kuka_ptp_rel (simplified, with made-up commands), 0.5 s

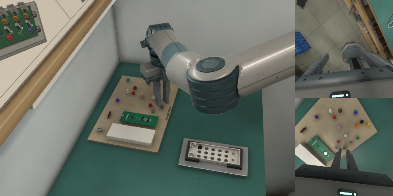R joints 82 23 105 102 99 80 -14, 277 -719 48, -1 0 -100, -92 39 1, 20. L joints 107 40 -82 132 113 -95 94, 413 155 324, 0 0 -100, 0 -100 0, 128. Torso joints 717. Base. Camera 921 -188 785, -55 -52 -65, -65 76 -5

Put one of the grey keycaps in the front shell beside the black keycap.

R: PTP_REL {A1 -0.91, A2 0.16, A3 1.13, A4 -0.62, A5 0.80, A6 -0.62, A7 0.16}
R: GRIP(15.8)
